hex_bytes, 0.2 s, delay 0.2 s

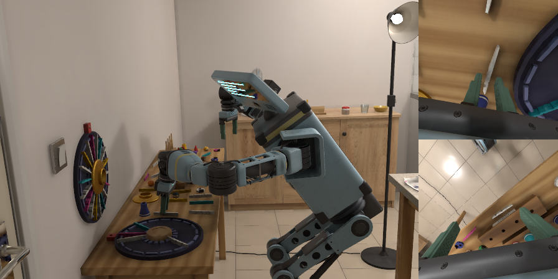R 79 464 2104, 1 100 0, -52 0 -85, 110. L -211 647 1613, -17 98 4, -17 1 -98, 24. Base. Camera 678, -1 23 97, 100 5 0

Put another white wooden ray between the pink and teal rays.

8008008008008008000007FF7FB82B800800800C7E800800800
